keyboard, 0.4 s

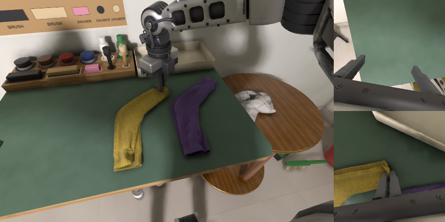R -19 346 419, 2 100 2, 68 -2 74, 5. L -378 260 161, 4 97 25, 99 0 -15, 110. Base. Head -15 48. Camera 1149, 0 74 67, 100 0 0

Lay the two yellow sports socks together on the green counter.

R> a3 r7 s3 i6 l5 z2
